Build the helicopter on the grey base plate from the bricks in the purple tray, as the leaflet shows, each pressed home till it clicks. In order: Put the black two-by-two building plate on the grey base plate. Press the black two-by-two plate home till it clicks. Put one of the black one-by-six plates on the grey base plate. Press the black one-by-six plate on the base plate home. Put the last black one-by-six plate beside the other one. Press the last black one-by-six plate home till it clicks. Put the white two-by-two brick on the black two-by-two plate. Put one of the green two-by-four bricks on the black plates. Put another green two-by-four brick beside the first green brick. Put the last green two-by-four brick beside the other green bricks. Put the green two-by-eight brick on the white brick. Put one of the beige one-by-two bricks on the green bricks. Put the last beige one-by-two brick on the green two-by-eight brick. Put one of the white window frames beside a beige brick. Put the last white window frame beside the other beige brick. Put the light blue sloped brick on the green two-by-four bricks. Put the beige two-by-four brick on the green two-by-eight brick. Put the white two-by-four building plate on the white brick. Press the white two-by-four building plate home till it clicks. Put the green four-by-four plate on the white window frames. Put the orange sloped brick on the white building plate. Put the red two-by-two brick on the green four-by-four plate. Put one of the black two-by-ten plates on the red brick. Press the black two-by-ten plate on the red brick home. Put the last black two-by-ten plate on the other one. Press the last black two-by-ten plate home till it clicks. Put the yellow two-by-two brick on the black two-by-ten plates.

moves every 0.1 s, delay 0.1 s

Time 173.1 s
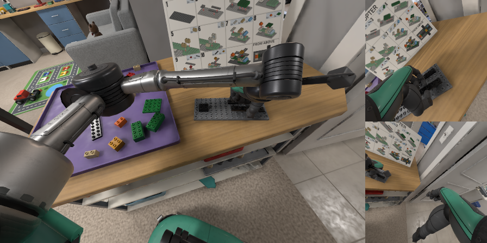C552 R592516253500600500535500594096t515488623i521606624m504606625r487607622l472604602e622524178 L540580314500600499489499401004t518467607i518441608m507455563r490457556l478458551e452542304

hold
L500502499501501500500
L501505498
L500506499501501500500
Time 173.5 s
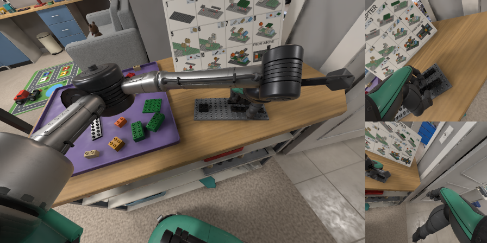C552 R592516253500600500535500594096t515488623i521606624m504606625r487607622l472604602e621524178 L540581313500600500488500401004t518467607i518441608m507455563r490457556l478458551e452542304

L499505501
L498503502
L498502502
L499502501t500490496i503511493
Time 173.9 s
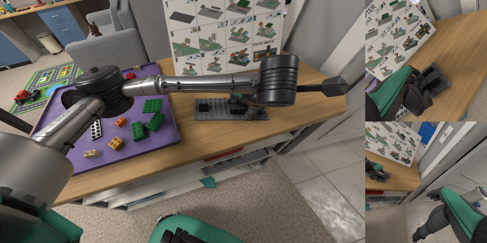C552 R592516253500600500535500594096t515488623i521606624m504606625r487607622l472604602e621524178 L539583314500600501488501401004t518467607i518441608m507455563r490457556l478458551e452543304

hold
L500502500
hold
hold
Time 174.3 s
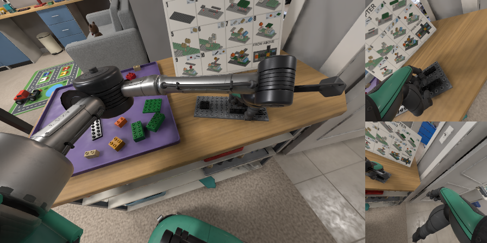C552 R592516253500600500535500594096t515488623i521606624m504606625r487607622l472604602e622524178 L539583314500600501488501401004t518467606i522441608m507455563r490457556l478458551e451543304

L500501499500499500500
L500500499500497500500
L500500499500497500500
L500500499500497500500
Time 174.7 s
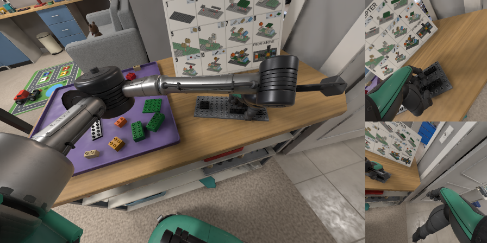C552 R592516253500600500535500594096t515488623i521606624m504606625r487607622l472604602e621524178 L539583314500600501491501400004t517467607i522441608m507455563r490457556l478458551e452543304

hold
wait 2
L500501499500501500500
L501501499500502500500t502490495i499511493
L501501500
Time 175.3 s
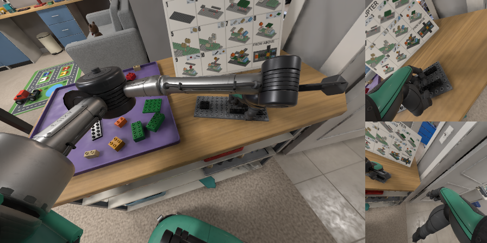C552 R592516253500600500535500594096t515488623i521606624m504606625r487607622l472604602e621524178 L539583314501600501492501400003t517467607i522441608m507455563r490457556l478458551e453544304

L501501500500502500500
L501501500
hold
hold
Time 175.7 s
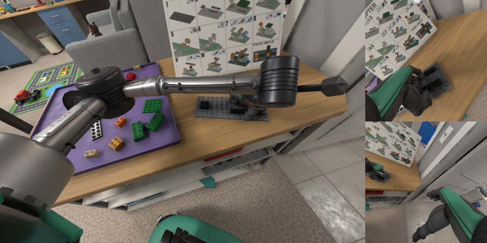C552 R592516253500600500535500594096t515488623i521606624m504606625r487607622l472604602e622524178 L540583314501600501490501401004t517467607i520441608m507455563r490457556l478458551e452544304

L500500500t502495498i500506497
L500499500t500499500i500501500
Lt500501500i500499500
Lt500502500i500498500
Lt500503501i500498500
Lt500502500i500498500
Lt500500499i499498500m500501504r500501502l500501501
L500499500t500501499i498497500m500500506r500502506l501503503
L500496500t501501500i498497500m500500506r500501505l500501503
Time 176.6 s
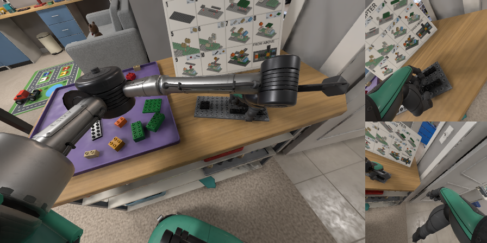C552 R592516253500600500535500594096t515488623i521606624m504606625r487607622l472604602e621524178 L540583314501600501490501401008t517470607i520438608m507456564r490457556l478458551e452544304

L500494500t501497500i499503500m500500508r500502508l501502507
L499493500500505500500t501495500i500505500
L498493500500509500500i500505500r500501504
L498495501500506500500t500497500i500505500
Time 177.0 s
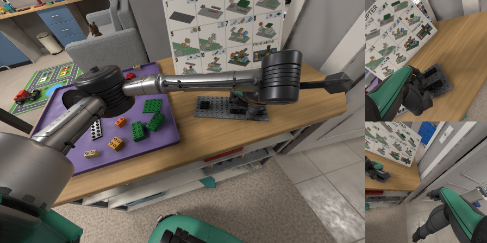C552 R592516253500600500535500594096t515488623i521606624m504606625r487607622l472604602e621524178 L540581314501600501487501401005t518468606i518439608m507456573r490460565l479461558e452543304

Li501505500
Lt500499500i501505500
L500500500t500498500i501505500
L499502500t500497500i500504500
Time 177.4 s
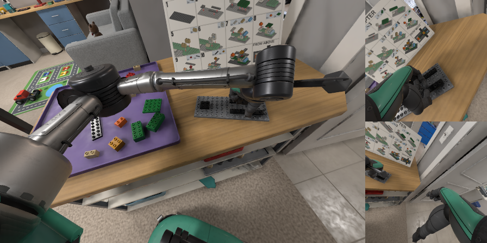C552 R592516253500600500535500594096t515488623i521606624m504606625r487607622l472604602e621524178 L539580314501600501482501402000t518465606i519445608m507456574r490460566l479461559e450542304

L499504500t500497500
L500505500t500496500
L500504500t500496500
L500506499t500496500
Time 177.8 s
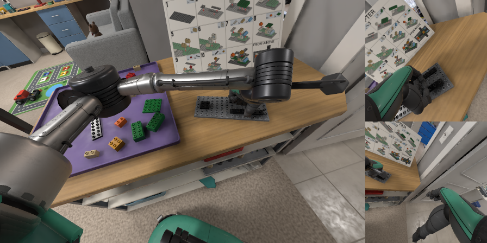C552 R592516253500600500535500594096t515488623i521606624m504606625r487607622l472604602e622524178 L539581314501600501482501402000t518462607i519449608m507456574r490460566l479461559e450543304

L500508499499501501500t500499499i500502499
L500509499t501496497i501506497m500500498r500499498l500500499e500500500
L500510499t501493496i502511494m500500497r500500497l500500497
L500510499t502491496i503512492l501500497
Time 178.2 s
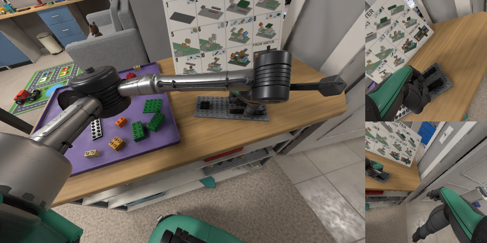C552 R593516253500600500535500594096t515488623i521606624m504606625r487607622l472604602e622524178 L539582314500600501481501402000t517459604i519448608m507456574r490460566l479461559e450543304

L500511499m500500497r500500497
L500511499i502511493m500500497r500500497l501499498
L500512499m500500497l500500498
Lm500500497r500500497l500500498
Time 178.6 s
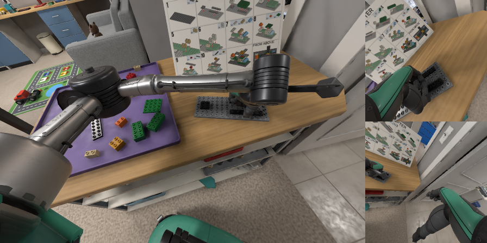C552 R593516253500600500535500594096t515488623i521606624m504606625r487607622l472604602e622524179 L539583315501600501481501402000t517458603i519448608m507456570r490460562l479461556e450543304

Lm500500497l500500498
Lm500500497r500499497l500499498
Lm500500497l500499498
Lm500500497
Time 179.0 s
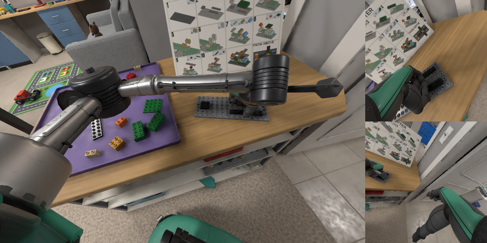C552 R593516253500600500535500594096t515488623i521606624m504606625r487607622l472604602e622524179 L539583315501600501481501402000t517458603i519448607m507456566r491460559l479460553e450543304

L500509499r499499498l500499499
L500506499m500499498l500499499
L500502499
L500499498t501493498r500499499
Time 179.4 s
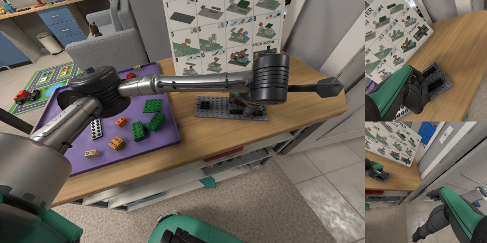C552 R593516253500600500535500594096t515488623i521606624m504606625r487607622l472604602e622524178 L539583315500600501481501402000t517458603i519448608m507456563r490459557l478459552e450543304

L501497498500500500500t501496499i501507496m500501503r500500501l500500501
L501494499t500501501i500500499m499502507r500501506l501502505
L500488500t500504502i499494501m499501507
L500483500t500505502i499493501m499500508l501502506
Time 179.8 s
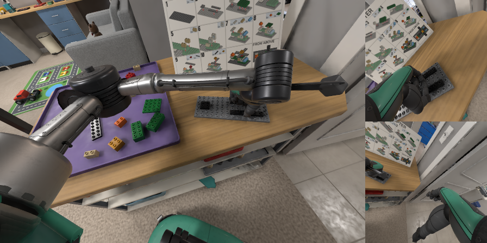C552 R592516253500600500535500594096t515488623i521606624m504606625r487607622l472604602e621524178 L539581314500600500481500402000t517459605i519449607m507456566r490459558l478459553e450543304

L500482500i499495500r500500502
L500484500m500501503r500500502l500500503e501490501
L500491500m500500502r500500502
Lr500500502
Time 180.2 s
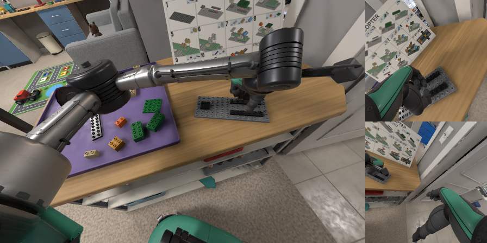C552 R593516253500600500535500594096t515488623i521606624m504606625r487607622l472604602e621524178 L539574314500600501481501402000t517464607i518442608m506457573r490459564l479461559e451539305

Lr500500502
L500500500
hold
Lt501503504i499496506
Lt500516514i497481516
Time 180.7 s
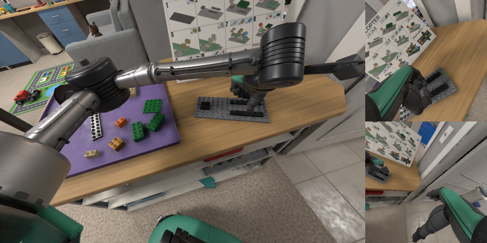C552 R593516253500600500535500594096t515488623i521606624m504606625r487607622l472604602e621524178 L539574314500600500481500402000t517464607i518442608m506457574r490459566l479461559e451539305

Lt501532518i496464517
Lt498541512i497463509
Li500473499
Lt497517498
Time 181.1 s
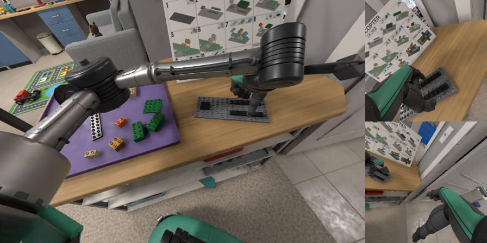C552 R593516253500600500535500594096t515488623i521606624m504606625r487607622l472604602e621524178 L539574314500600500481500402056t517501625i514403626m506456574r490459566l479461559e451539305

Lt499507498
hold
hold
L491496503t500490501i500512502
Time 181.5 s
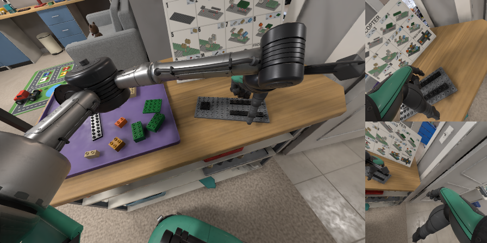C552 R593516253500600500535500594096t515488623i521606624m504606625r487607622l472604602e621524178 L539574314500600500481500402071t515511623i515395623m506456574r490459566l479461559e451539305

L482493506t500484501i500518502
L471494511t499485501i500517502
L463496514t499488500i500513500
L455497517t500488500i500512500e453497495
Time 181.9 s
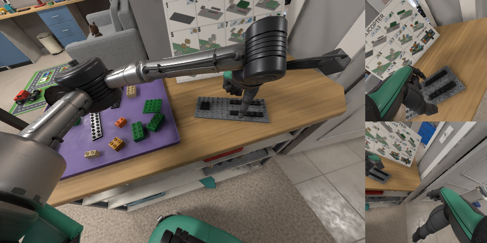C552 R593516253499600500535500594096t515488623i521606624m504606625r487607622l472604602e621524178 L530572318500600501481501402047t515497624i515413626m506456574r490459566l479461559e439539305

L451497519t500496500i500501500e448495491
L448497520t501490500i501507500m500500498r500500499l500500499e447496486
L447497520t500498500i500503500m501500500r500500501l501500500e448496481
L447497520t500497500l500500501e450495477
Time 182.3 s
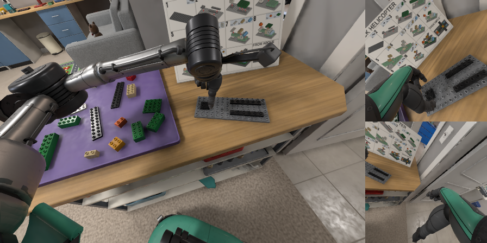C552 R593516253499600500535500594096t515488623i521606624m504606625r487607622l472604602e621524178 L512571325500600501481501402036t515489625i515419626m506456574r490459566l479461559e422537301

L448498520i500502500m500500501r500500501l500500501e453494474
L448498520t501491499i501510499m500500498r500500498l500500499e456493471
L448498520t500499500i500499500m499500500r500501500l500500499
L448497520499499500500t500499500i500497500
